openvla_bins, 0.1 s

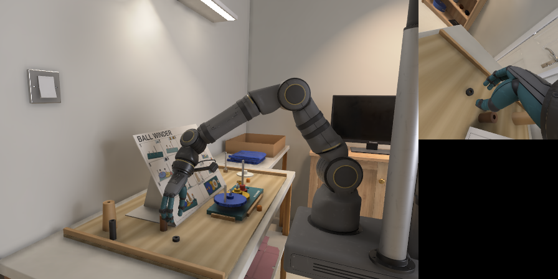R -93 206 744, -2 99 14, -51 11 -85, 33, tips 13 17 104, 20 62 105, 5 62 105. Base. Camera 391, 1 -99 -15

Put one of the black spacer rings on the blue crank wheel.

129 132 126 129 124 127 104 128 128 128 128 128 128 128 128 128 128 128 128
